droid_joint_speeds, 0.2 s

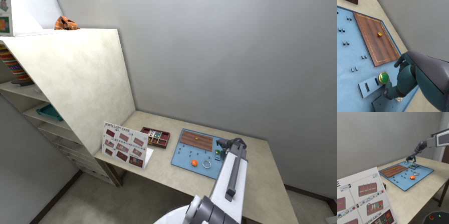R joints 51 73 81 34 -54 -68, 491 -400 74, -2 -1 -100, 100 2 -2, 27, tips 17 17 110, 15 81 111, 6 36 87, -8 31 78, -18 32 70. Torso joints 703. Base. Camera 37 151 934, 76 -17 -63, -22 -98 0

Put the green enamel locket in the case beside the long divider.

[0.00, 0.00, 0.000, 0.00, 0.00, 0.00, 0.39, -0.017, -0.084, 0.029, 0.003, 0.056, 0.012, 0.000, 0.000, 0.000, 0.000, 0.000, 0.000, 0.000, 0.000, 0.000, 0.000, 0.000, 0.000, 0.00]
